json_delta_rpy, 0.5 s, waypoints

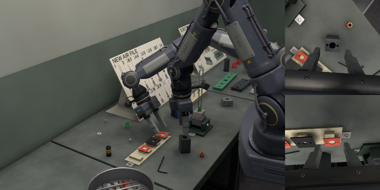R 490 4 44, -57 8 -82, -14 -99 0, 47. L 375 63 108, -8 -5 -100, -50 87 0, 53. Base. Camera 77 1126 721, 36 -84 -41, -92 -39 -2

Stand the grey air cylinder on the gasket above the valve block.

{"right": {"position": {"x": -11.0, "y": 2.0, "z": -16.2}, "rotation": {"roll": 0.0, "pitch": -0.1, "yaw": 0.0}}}
